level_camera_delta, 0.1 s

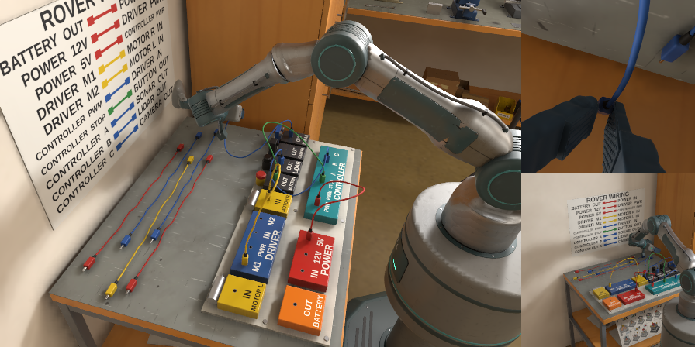R -59 646 1064, 20 52 83, -97 -1 24, 11. Base. Camera 726, 4 65 76, 100 -5 0

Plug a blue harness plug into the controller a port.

R497448477487498503489 B500500500
